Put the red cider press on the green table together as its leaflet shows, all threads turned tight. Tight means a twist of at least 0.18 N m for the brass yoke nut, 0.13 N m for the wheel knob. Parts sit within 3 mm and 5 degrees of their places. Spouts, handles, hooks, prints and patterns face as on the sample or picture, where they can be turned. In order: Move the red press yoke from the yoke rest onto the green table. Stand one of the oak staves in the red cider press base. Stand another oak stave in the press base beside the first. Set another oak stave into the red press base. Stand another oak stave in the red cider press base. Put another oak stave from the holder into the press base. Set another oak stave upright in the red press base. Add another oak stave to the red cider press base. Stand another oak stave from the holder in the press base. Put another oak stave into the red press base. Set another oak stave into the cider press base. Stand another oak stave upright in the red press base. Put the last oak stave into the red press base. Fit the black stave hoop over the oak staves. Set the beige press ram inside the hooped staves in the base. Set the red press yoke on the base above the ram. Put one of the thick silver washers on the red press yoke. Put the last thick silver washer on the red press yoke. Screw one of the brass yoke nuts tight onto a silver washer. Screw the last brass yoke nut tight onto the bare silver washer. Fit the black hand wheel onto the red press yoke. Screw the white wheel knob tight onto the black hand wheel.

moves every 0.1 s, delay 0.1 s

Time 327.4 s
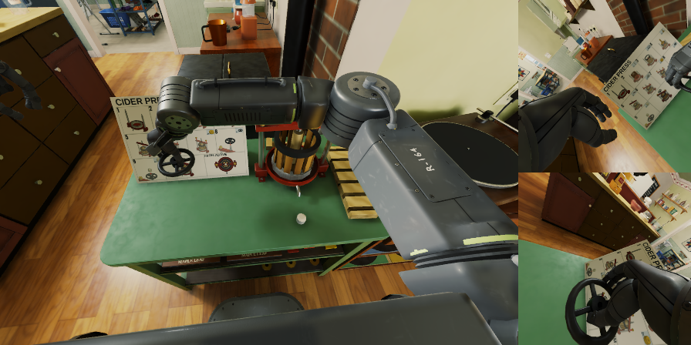C551 R443587332499600500414499551053t513507605i517572605m503573605r489569602l477568592e538545315 L389551328500600500489500401020t512477605i520445606m505444605r492467556l482467550e370541241 E494552

R548454516500504499500
R557464519500504500500t499524496i500487499
R562472520500504500500e552491497
R564476521500503500500e554493494
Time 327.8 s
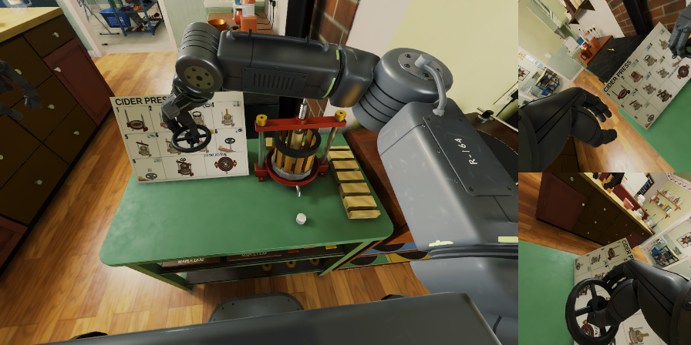C551 R458572337499600501416499554053t512507604i517572605m503573605r489569602l477568592e550537315 L389550328500600500489500401020t512477605i520445606m505444605r492467556l482467550e370541241 E494552

R565479522500503499500
R565479522500503499500
R565479522500504499500
R565479522500504500500
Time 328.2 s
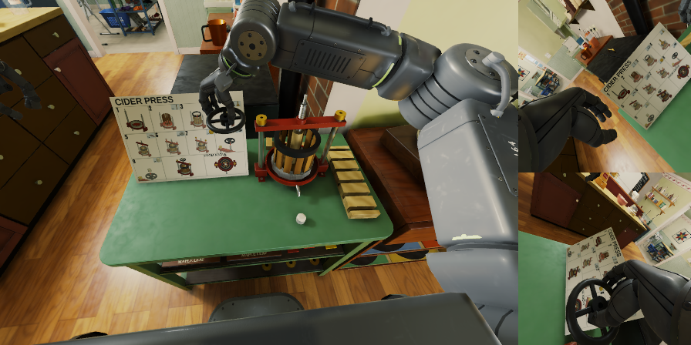C551 R479565344499600501418499557053t511507604i518572605m503573605r489569602l477568592e568535312 L389550328500600500488500401020t512477605i520445606m505444605r492467556l482467550e369541241 E494552

R566479522500504500500e542499484
R566479522499503500500e539499483
R565479522499503499500e535493481
R565479522500503499500e532491480
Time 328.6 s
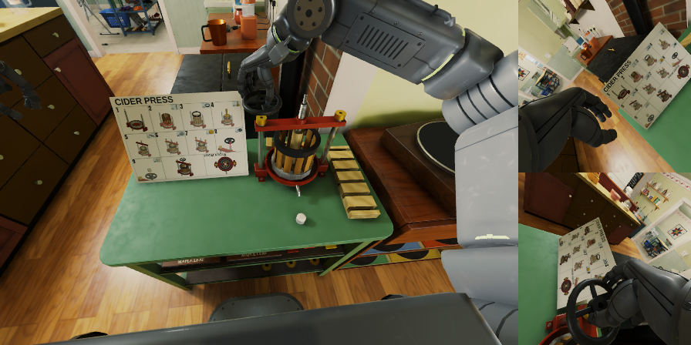C551 R500558352499600500421499561053t511507604i518572605m503573605r489569602l477568592e582535307 L389550328500600500488500401020t512477605i520445606m505444605r492467556l482467550e369541241 E494552

R562481520500504499500t502524496r500497500e528493481
R557485518e524493482
R545493514500503500500e518494486
R528503509e512498491
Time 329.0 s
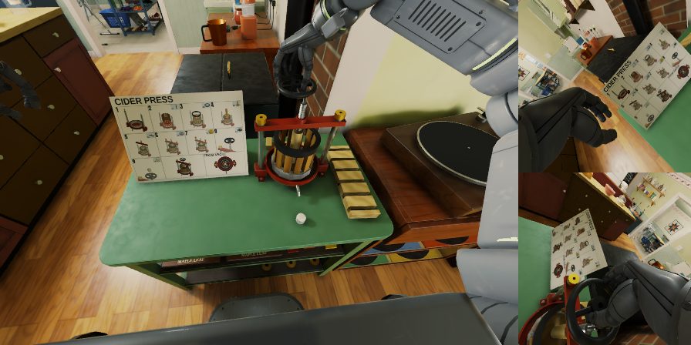C551 R519552358499600500423499563053t512507604i518572605m503573605r489569602l477568592e592533301 L389550328500600500489500401020t512477605i520445606m505444605r492467556l482467550e369541241 E494552

R514508504e506500496
R505507501e503504499
R502504499e501502500
hold
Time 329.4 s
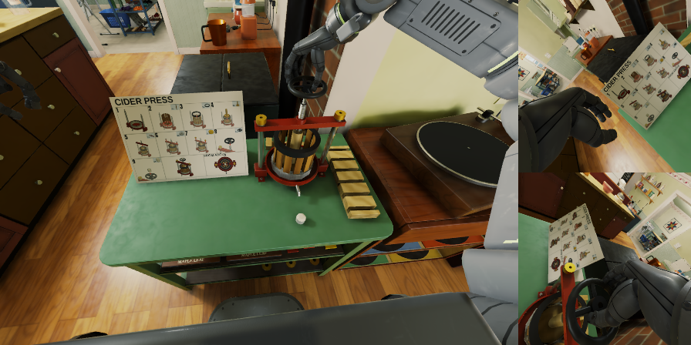C551 R525555360499600500424499565053t512507604i518572605m503573605r489569602l477568592e596533298 L389550328500600500489500401020t512477605i520445606m505444605r492467556l482467550e369541241 E494552

hold
hold
R500501499499501500500
R500503499497503500500
hold
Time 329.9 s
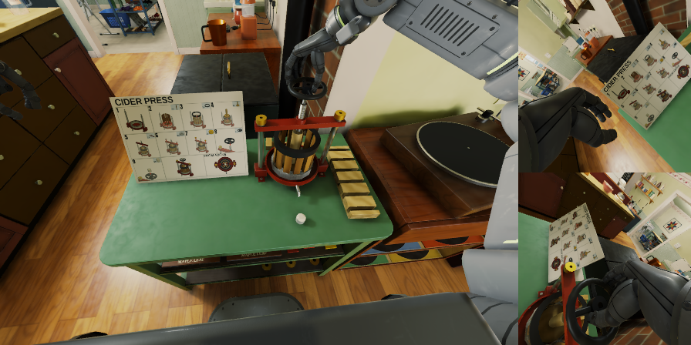C551 R525555360499600500424499565053t512507604i518572605m503573605r489569602l477568592e596533298 L389551328500600500489500401020t512477605i520445606m505444605r492467556l482467550e369541241 E494552

hold
R500501499
R500502499
R501503499
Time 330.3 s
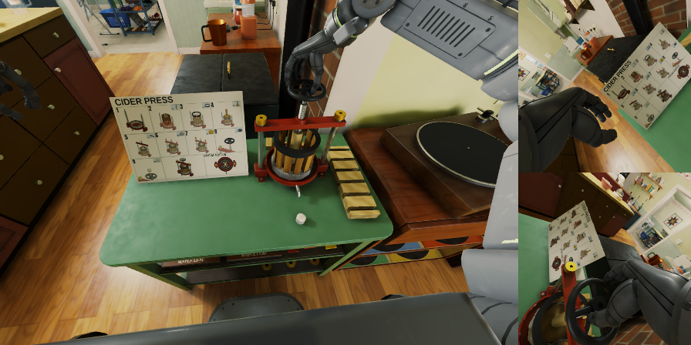C551 R524556360499600498425501567053t512507604i518572605m503573605r489569602l477568592e596533298 L389551328500600500489500401020t512477605i520445606m505444605r492467556l482467550e369541241 E494552

R501503498
R501502498500500501500
hold
hold
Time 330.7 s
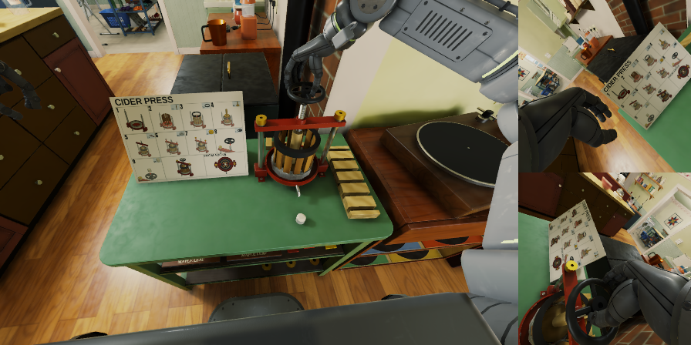C551 R524558360499600498425501566053t512507604i518572605m503573605r489569602l477568592e596534298 L389551328500600500489500401020t512477605i520445606m505444605r492467556l482467550e369541241 E494552

hold
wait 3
R500498498
hold
hold
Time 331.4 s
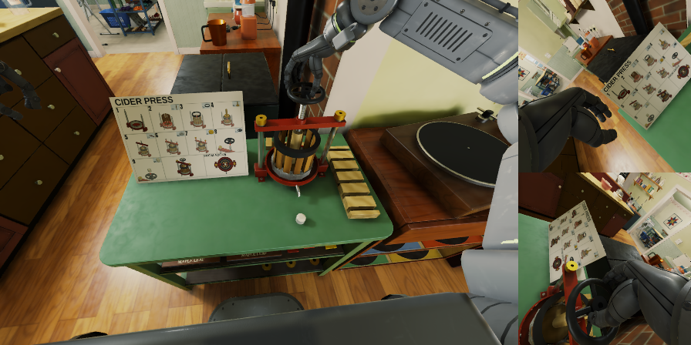C551 R524558360499600498425501566053t512507604i518572605m503573605r489569602l477568592e596534298 L389551328500600500489500401020t512477605i520445606m505444605r492467556l482467550e369541241 E494552

R500503498
R501509498
R501513498
R501514498t501518498i500490500m500494500r501498500
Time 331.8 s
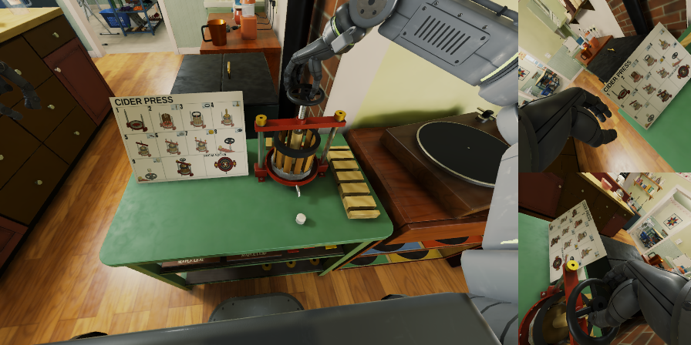C551 R524560360499600498425500566053t512507604i518572605m503573605r489569602l477568592e596535298 L389551328500600500489500401020t512477605i520445606m505444605r492467556l482467550e369541241 E494552

R500511499t500506500i500497500m500498500r500499500
R500506499t500499500i500501500m500501500r500501500l500501500
Rt500499500i500501500r500501500l500502500
Rt500499500i500502500m500502500r500502500l500503500
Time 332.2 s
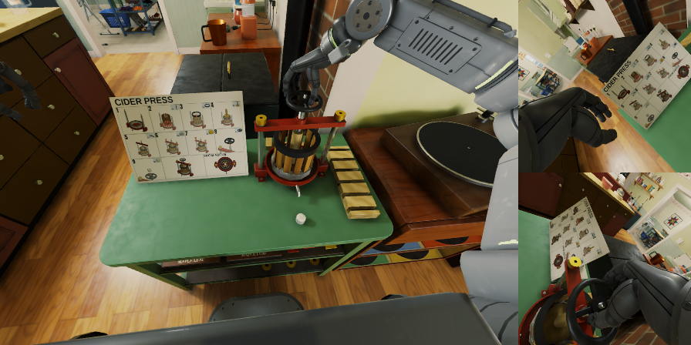C551 R524563360498600498425500566057t511505604i518574605m503575605r489570602l477569592e597537298 L389550328500600500489500401020t512477605i520445606m505444605r492467556l482467550e369541241 E494552

R501500499t500498500i500502500m500502500r500503500l500503500
R501500499t501494500i500505500m500505500r500507500l501504500
Rt501493500i500506500m500506500r500509500l500509498
Rt501495500i500504500m500504500
Rm500501500l500505498
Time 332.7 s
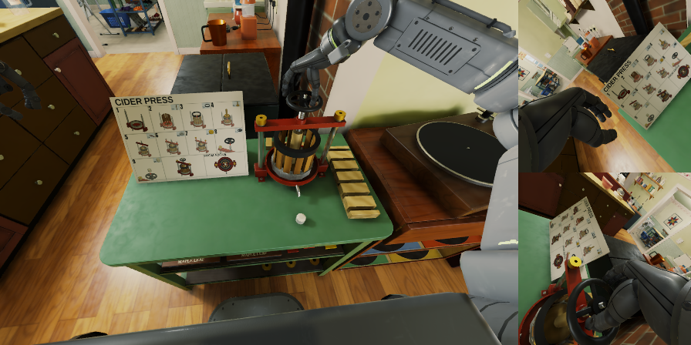C551 R524563360499600498425501566069t512499604i518580605m503580605r489578602l477578591e597537298 L389551328500600500489500401020t512477605i520445606m505444605r492467556l482467550e369541241 E494552

R501492499t501500500l500502499
R501478498500499500500
R502469488500495500500t500506500i500494500m500495500r500495500l500495502
R504469471500489500500t500512500i500489500m500489500r500489500l500490502e507489491
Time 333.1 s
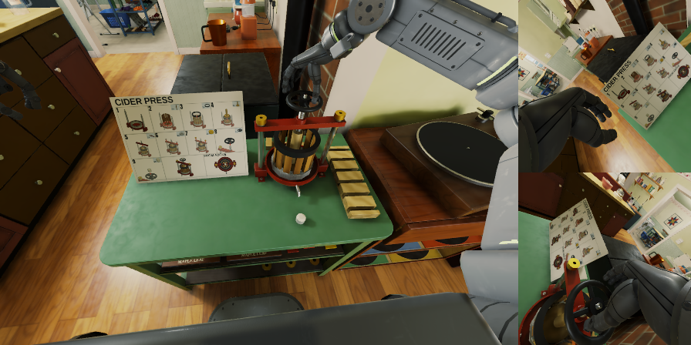C551 R524560360499600498425501566070t513498604i518580605m503580605r489580602l477579590e597536298 L389551328500600500489500401020t512477605i520445606m505444605r492467556l482467550e369541241 E494552

R506481453501483500500t500513500i500488500m500488500r500488500l500488501
R508497441501479500500t500512500i500489500m500488500r500489500l500496500
R509511435500478500500t500504500i500498500m500499500r500495500l500498499
R510520433500477500500t501510499i500495499m500498499r500496500l500498500
